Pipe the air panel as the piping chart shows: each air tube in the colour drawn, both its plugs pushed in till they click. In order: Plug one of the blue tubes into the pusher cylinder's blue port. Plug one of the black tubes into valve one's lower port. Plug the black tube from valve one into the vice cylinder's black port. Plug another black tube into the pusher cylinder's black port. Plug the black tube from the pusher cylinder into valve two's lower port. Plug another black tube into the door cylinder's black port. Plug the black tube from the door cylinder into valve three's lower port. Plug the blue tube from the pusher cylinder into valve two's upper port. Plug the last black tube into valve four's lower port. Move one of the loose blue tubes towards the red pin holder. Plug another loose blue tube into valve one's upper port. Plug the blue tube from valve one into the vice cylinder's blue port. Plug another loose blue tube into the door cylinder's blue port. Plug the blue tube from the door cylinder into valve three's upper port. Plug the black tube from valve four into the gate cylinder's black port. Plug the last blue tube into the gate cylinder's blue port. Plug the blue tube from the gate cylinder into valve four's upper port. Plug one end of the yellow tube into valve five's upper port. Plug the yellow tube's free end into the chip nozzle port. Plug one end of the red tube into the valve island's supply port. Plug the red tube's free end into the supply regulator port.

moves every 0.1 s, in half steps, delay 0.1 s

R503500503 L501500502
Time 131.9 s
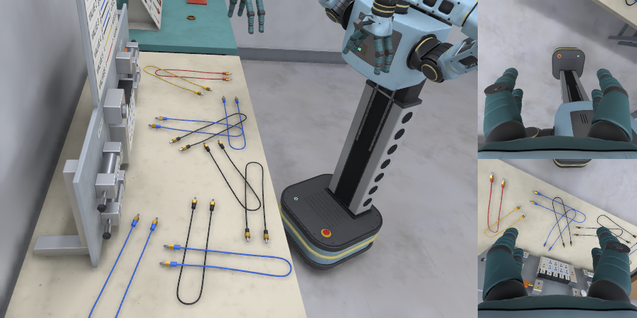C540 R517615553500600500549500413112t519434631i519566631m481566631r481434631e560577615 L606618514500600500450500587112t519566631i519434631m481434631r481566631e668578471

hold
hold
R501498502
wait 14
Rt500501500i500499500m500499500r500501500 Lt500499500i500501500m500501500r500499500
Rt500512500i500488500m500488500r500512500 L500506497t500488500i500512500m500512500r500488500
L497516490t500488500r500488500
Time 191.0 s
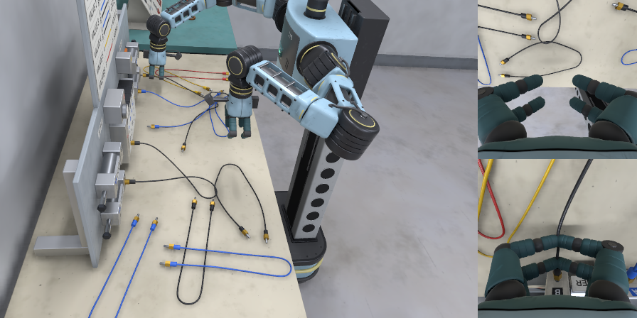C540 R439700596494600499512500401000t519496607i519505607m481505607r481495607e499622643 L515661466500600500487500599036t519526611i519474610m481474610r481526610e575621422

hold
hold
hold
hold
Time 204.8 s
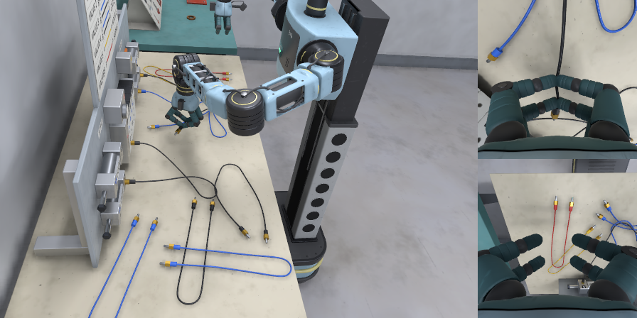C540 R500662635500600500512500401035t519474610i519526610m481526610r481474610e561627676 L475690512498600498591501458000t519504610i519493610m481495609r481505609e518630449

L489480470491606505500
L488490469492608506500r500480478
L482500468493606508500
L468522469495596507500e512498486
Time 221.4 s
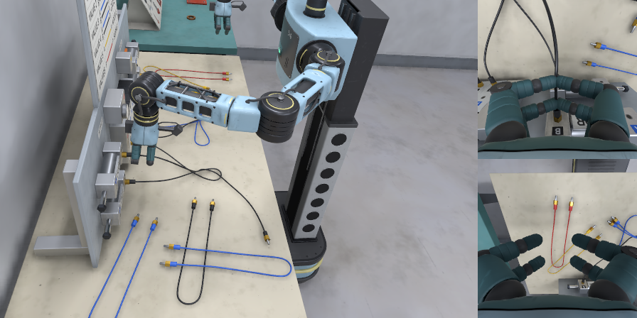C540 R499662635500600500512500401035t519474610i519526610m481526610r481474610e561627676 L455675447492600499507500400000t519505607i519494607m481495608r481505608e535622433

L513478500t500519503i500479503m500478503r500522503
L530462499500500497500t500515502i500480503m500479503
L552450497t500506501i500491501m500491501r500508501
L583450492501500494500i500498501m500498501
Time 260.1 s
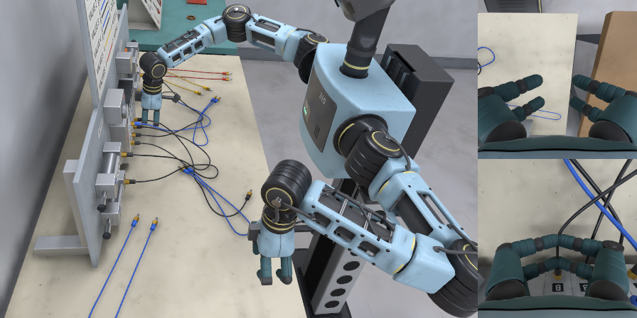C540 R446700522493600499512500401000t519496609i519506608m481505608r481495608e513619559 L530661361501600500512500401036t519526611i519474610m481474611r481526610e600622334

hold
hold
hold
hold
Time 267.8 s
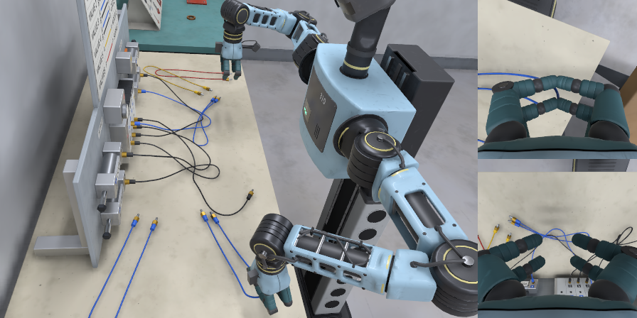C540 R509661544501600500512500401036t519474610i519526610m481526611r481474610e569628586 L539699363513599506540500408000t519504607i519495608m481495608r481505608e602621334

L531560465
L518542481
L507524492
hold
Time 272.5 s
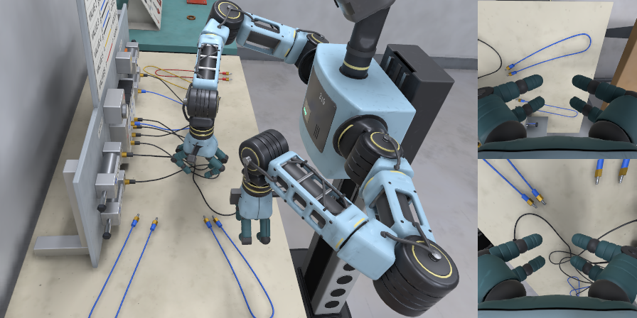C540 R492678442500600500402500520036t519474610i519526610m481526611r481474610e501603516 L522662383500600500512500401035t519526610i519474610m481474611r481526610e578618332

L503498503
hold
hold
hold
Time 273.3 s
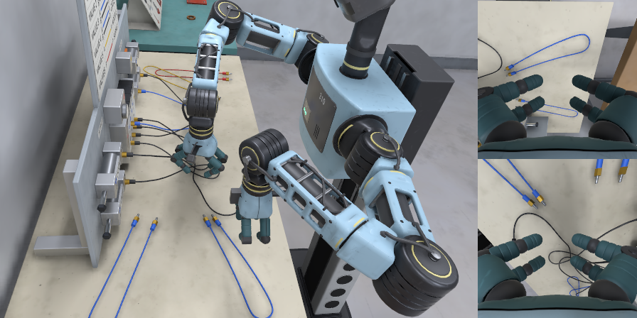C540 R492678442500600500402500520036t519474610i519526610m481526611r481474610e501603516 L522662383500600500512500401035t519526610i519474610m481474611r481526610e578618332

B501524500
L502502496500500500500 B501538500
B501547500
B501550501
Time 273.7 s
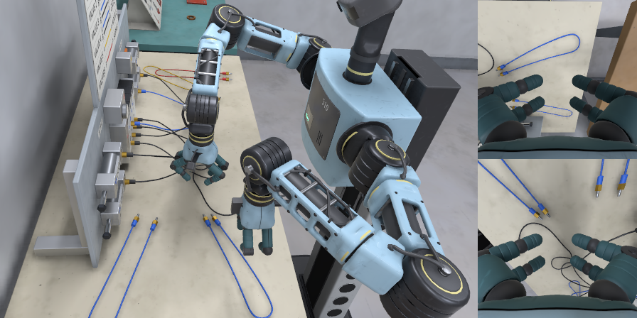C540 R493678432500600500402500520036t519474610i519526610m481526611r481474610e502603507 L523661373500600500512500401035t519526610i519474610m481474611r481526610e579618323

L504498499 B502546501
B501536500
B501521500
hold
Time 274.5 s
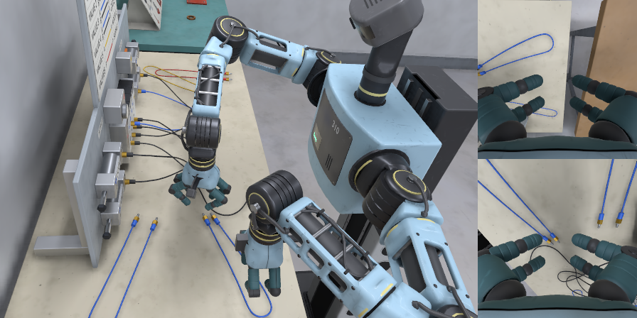C540 R494678414500600500402500520036t519474610i519526610m481526611r481474610e504603487 L525661354500600500512500401035t519526610i519474610m481474611r481526610e581618303

hold
hold
hold
hold
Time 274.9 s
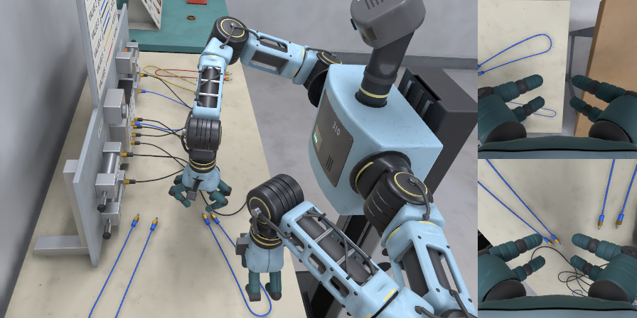C540 R494678413500600500402500520036t519474610i519526610m481526611r481474610e504603487 L525662354500600500512500401035t519526610i519474610m481474611r481526610e581618303

hold
hold
hold
hold
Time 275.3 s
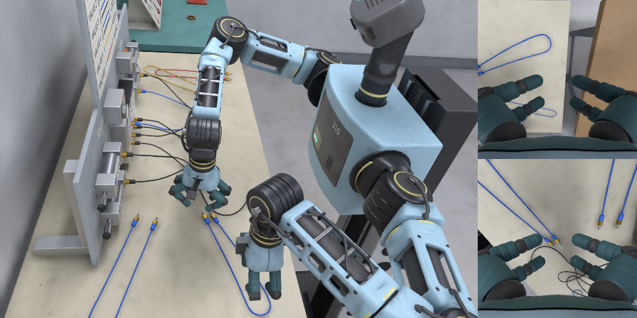C540 R494678413500600501402500520036t519474610i519526610m481526611r481474610e504603486 L525662354500600500512500401035t519526610i519474610m481474611r481526610e581618303

hold
hold
hold
hold
hold
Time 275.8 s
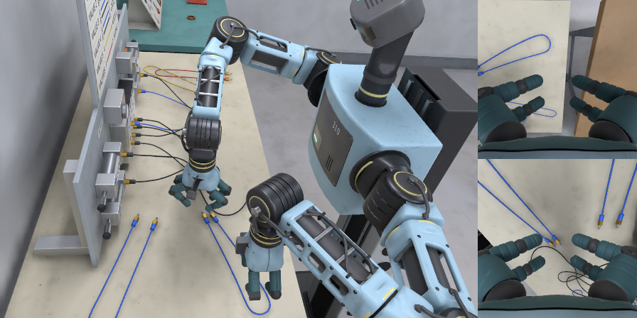C540 R494678413500600500402500520036t519474610i519526610m481526611r481474610e504603487 L525662354500600500512500401035t519526610i519474610m481474611r481526610e581618303

hold
hold
hold
hold
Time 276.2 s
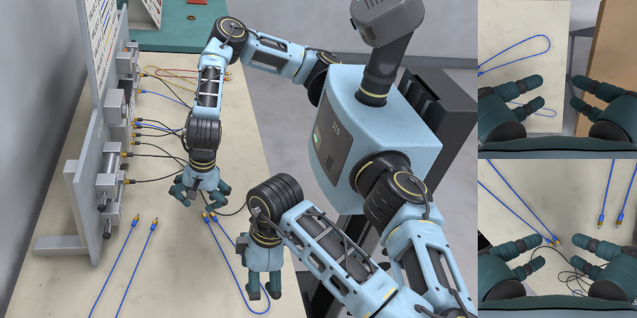C540 R494678413500600500402500520036t519474610i519526610m481526611r481474610e504603487 L525662354500600500512500401035t519526610i519474610m481474611r481526610e581618303

hold
hold
hold
hold
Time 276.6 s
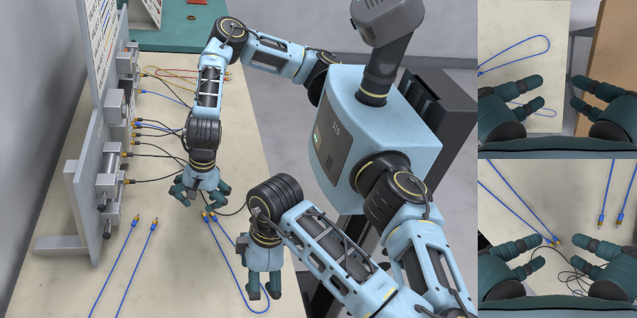C540 R494678413500600500402500520036t519474610i519526610m481526611r481474610e504603487 L525662354500600500512500401035t519526610i519474610m481474611r481526610e581618303

hold
hold
hold
hold
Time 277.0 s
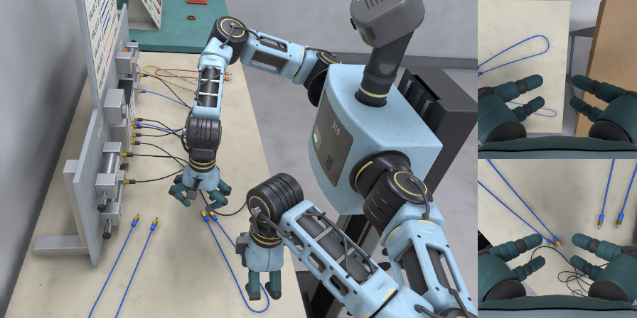C540 R494678413500600500402500520036t519474610i519526610m481526611r481474610e504603487 L525662354500600500512500401035t519526610i519474610m481474611r481526610e581618303

hold
R493502501
R480504501
R458510498
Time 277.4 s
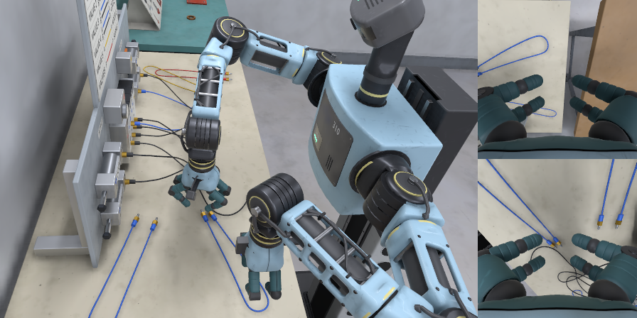C540 R493678413500600500402500520036t519474610i519526610m481526611r481474610e504604486 L525662354500600500512500401035t519526610i519474610m481474611r481526610e581618303

R435516496
R411522492
R394528490
R386538489e500544446
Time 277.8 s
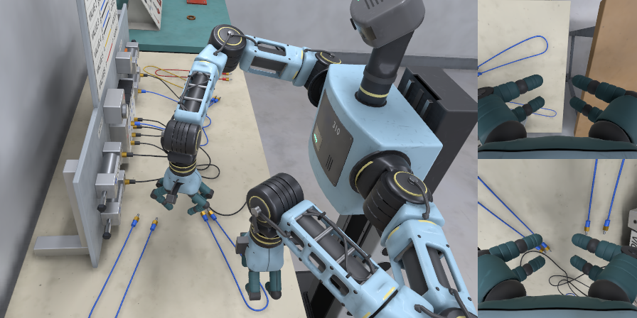C540 R479681411501600501402501520036t519474610i519526610m481526611r481474610e503609482 L525662354500600500512500401035t519526610i519474610m481474611r481526610e581618303

R392550490
R421564494498498504500
R455572498
R481562502
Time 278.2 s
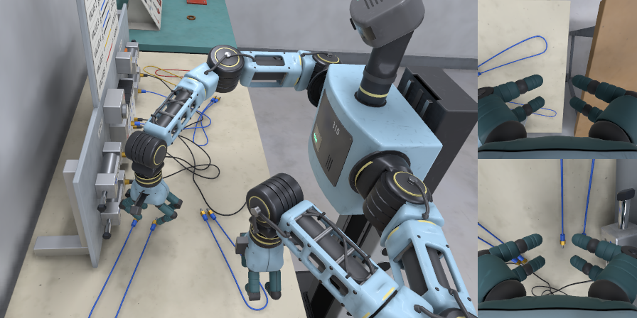C540 R464692409501600501402501519036t519474610i519526610m481526611r481474610e503618473 L525662354500600500512500401035t519526610i519474610m481474611r481526610e581618303

R494546502
hold
R503510500
hold
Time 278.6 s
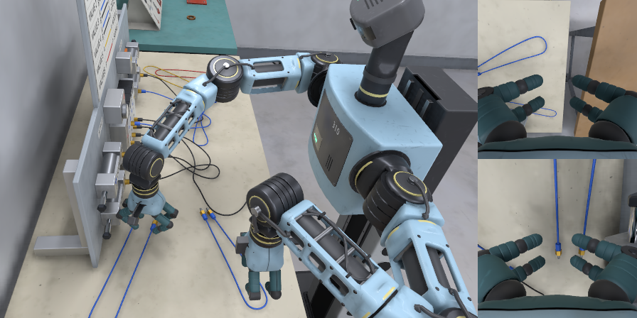C540 R463698409500600500402500519036t519474610i519526610m481526611r481474610e504622471 L525662354500600500512500401035t519526610i519474610m481474611r481526610e581618303

hold
hold
hold
hold
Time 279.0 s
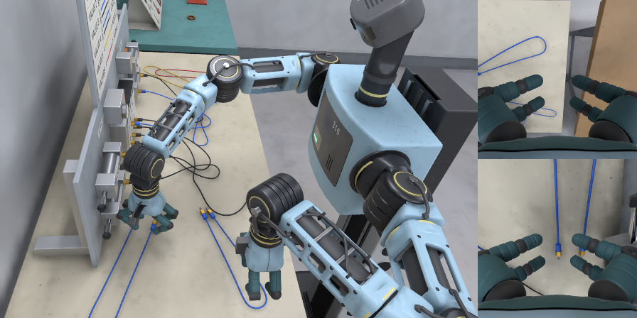C540 R463698409500600500402500519036t519474610i519526610m481526611r481474610e504622471 L525662354500600500512500401035t519526610i519474610m481474611r481526610e581618303

hold
hold
hold
hold
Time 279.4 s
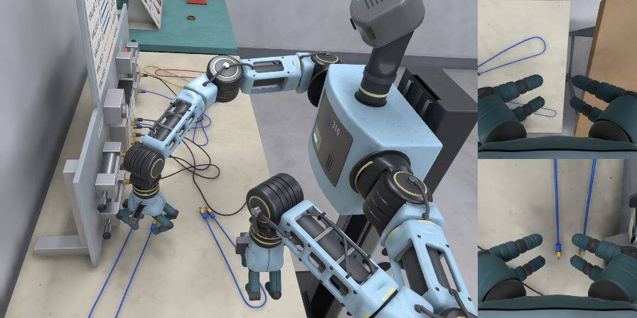C540 R463698409500600500402500519036t519474610i519526610m481526611r481474610e504622472 L525662354500600500512500401035t519526610i519474610m481474611r481526610e581618303

hold
hold
hold
hold
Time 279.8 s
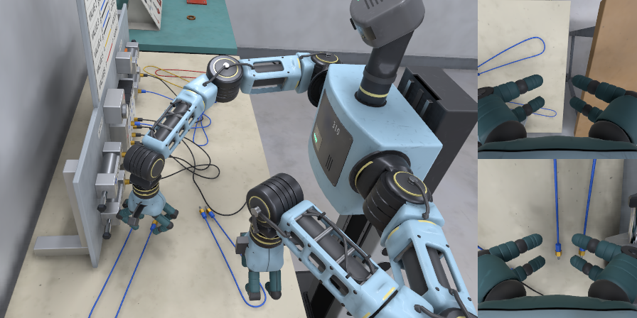C540 R463698409500600500402500519036t519474610i519526610m481526611r481474610e504622472 L525662354500600500512500401035t519526610i519474610m481474611r481526610e581618303

hold
hold
hold
hold
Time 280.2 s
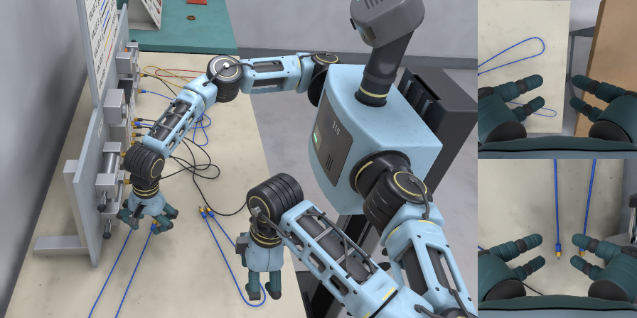C540 R463698409500600500402500519036t519474610i519526610m481526611r481474610e504622472 L525662354500600500512500401035t519526610i519474610m481474611r481526610e581618303

hold
hold
hold
hold
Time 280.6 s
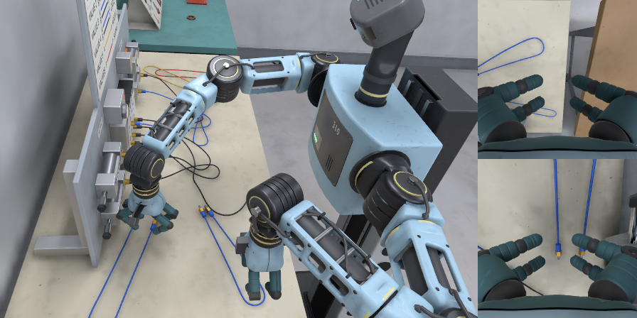C540 R463698409500600500402500519036t519474610i519526610m481526611r481474610e504622472 L525662354500600500512500401035t519526610i519474610m481474611r481526610e581618303

hold
hold
hold
hold
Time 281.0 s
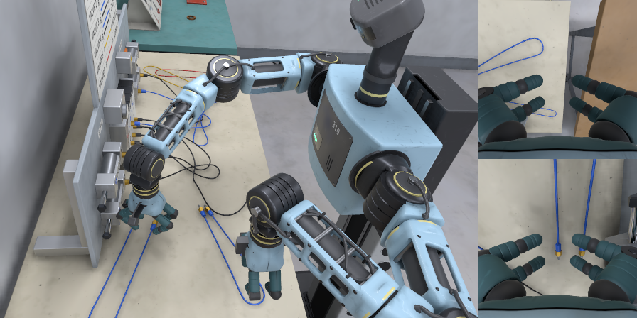C540 R463698409500600500402500519036t519474610i519526610m481526611r481474610e504622472 L525662354500600500512500401035t519526610i519474610m481474611r481526610e581618303

hold
hold
hold
hold
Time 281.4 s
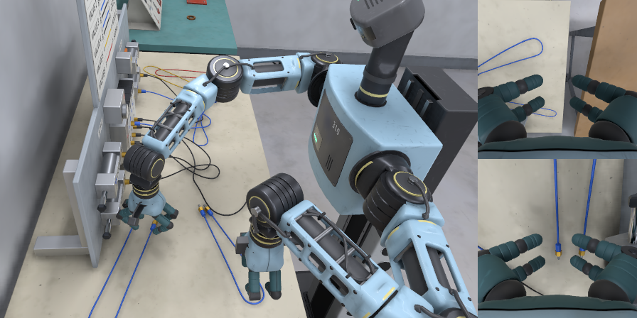C540 R463698409500600500402500519036t519474610i519526610m481526611r481474610e504622472 L525662354500600500512500401035t519526610i519474610m481474611r481526610e581618303

hold
hold
hold
hold
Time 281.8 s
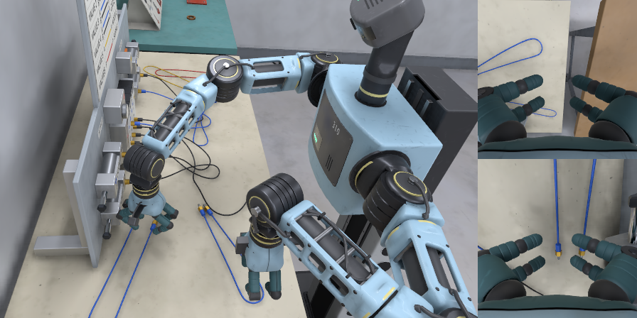C540 R463698409500600500402500519036t519474610i519526610m481526611r481474610e504622472 L525662354500600500512500401035t519526610i519474610m481474611r481526610e581618303

hold
hold
hold
R501522502500498500500t500502499i500497499m500498499r500503499
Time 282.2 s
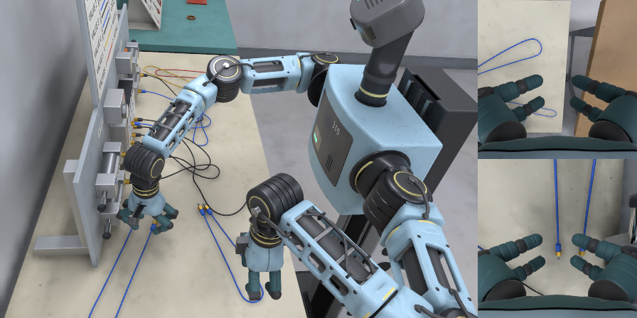C540 R463698409500600500402500519036t519474610i519526610m481526611r481474610e504622472 L525662354500600500512500401035t519526610i519474610m481474611r481526610e581618303

R500546500500496500500t500504499i500496499m500497498r500504499
R502566499
R499564498500496500500t500504499i500495499m500496499r500505499
R500550500t500505500i500495500m500495500r500505500
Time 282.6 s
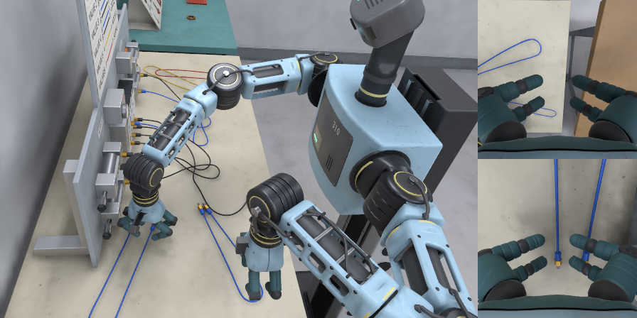C540 R463707409500600500401500517028t519478609i519522609m481523609r481478609e505628468 L525662354500600500512500401035t519526610i519474610m481474611r481526610e581618303

R501534502t500505500i500495500m500495500r500505500
Rt500505500i500495500m500495500r500505500
Rt500505500i500495500m500495500r500505500
Rt500505500i500495500m500495500r500505500
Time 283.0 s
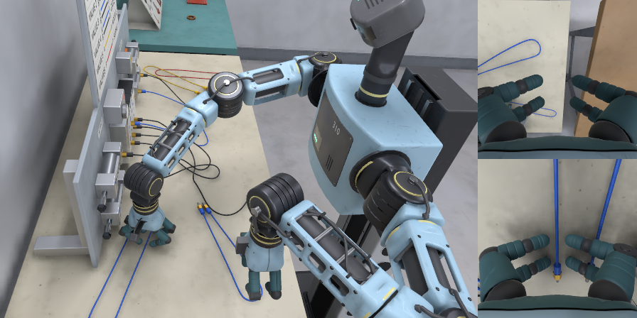C540 R463711409500600500401500516015t519485609i519516609m481518609r481484609e506631467 L525661354500600500512500401035t519526610i519474610m481474611r481526610e581618303

Rt500505500i500495500m500495500r500505500
Rt500505500i500495500m500495500r500505500
R503502503t500504500i500496500m500496500r500505500
Rt500504501i500496501m500496501r500505501
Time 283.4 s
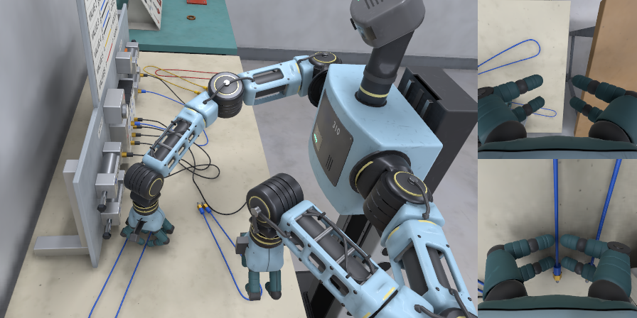C540 R463711409500600500401500516003t519491608i519510608m481512608r481490609e506631467 L525662354500600500512500401035t519526610i519474610m481474611r481526610e581618303

Rt500504501i500496501m500496501r500505500
Rt500504501i500496501m500496501r500505500
R503500503t500505500i500495500m500495500r500505500
R503494503t500505500i500495500m500495500r500506500
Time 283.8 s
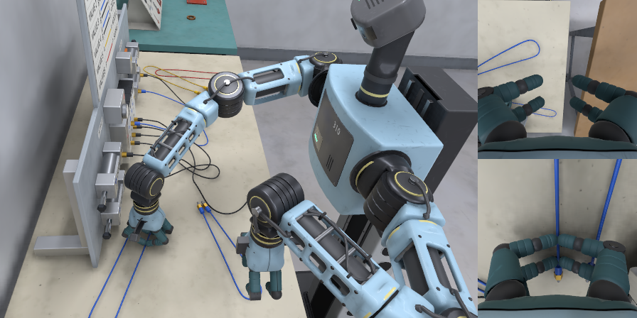C540 R463711409500600500401500516000t519494610i519508610m481509610r481493610e506631467 L525661354500600500512500401035t519526610i519474610m481474611r481526610e581618303

R503480503t500501499i500498499m500498499r500502499
R500452503t500508493i500488491m500489491r500511490e495466509
R503420503t500513487i500480481m500481481r500519480e491448518
R511390504t500516483i500477474m500477475r500523474e488432527
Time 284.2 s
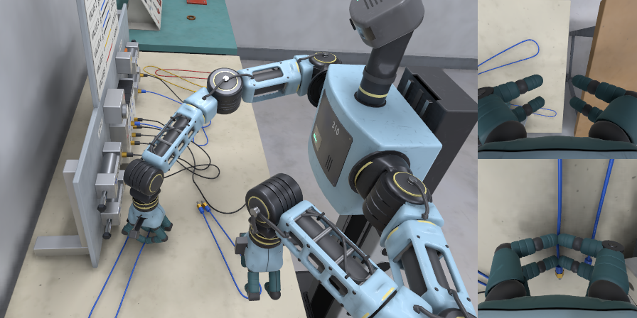C540 R463705409500600500401500516000t519495610i519507610m481507609r481496609e505626469 L525662354500600500512500401035t519526610i519474610m481474611r481526610e581618303

R525374506t500516485i500478476m500479478r500521477e492422535
R556382509
R591406514
R619438530500490497500
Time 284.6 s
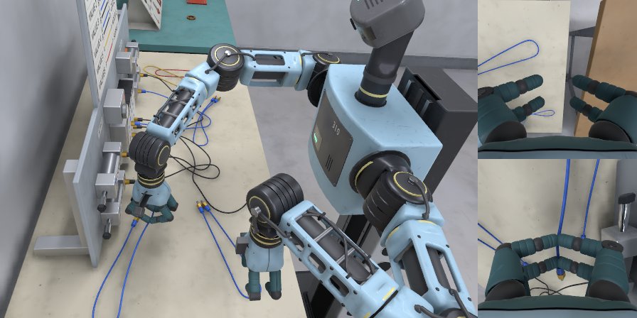C540 R470685409499600500401499516000t519496609i519506609m481506608r481496609e503612477 L525662354500600500512500401035t519526610i519474610m481474611r481526610e581618303

R624464552502478499500
R599480582503458497500e504464589
R564490605506440498500
R528494621507426497500
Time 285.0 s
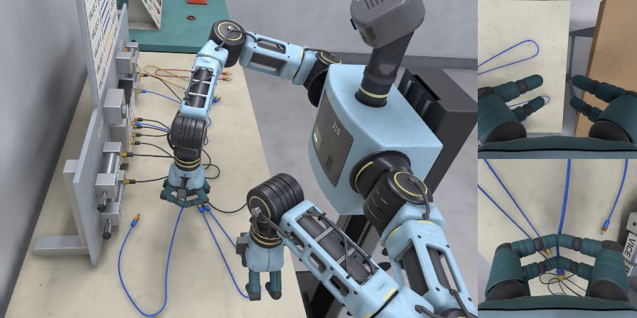C540 R488680421498600501400498496000t519495609i519506609m481506608r481496609e504605493 L525661354500600500512500401035t519526610i519474610m481474611r481526610e581618303

R506496629507420497500
R494498630507418499500e528502608
R491498630507418499500e537500606
R491498630507418502500e545502605
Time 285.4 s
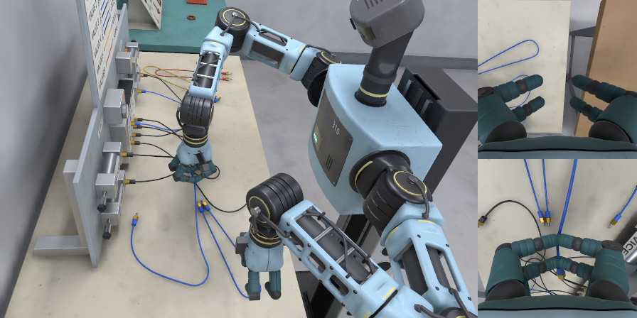C540 R487680443497600503414499450000t519496609i519506609m481506608r481496609e508605513 L525662354500600500512500401035t519526610i519474610m481474611r481526610e581618303

R491498630507418502500e554508606
R491498630505418503500e564514605
R491498630505418503500e573518600
R489498630505418503500e581520594
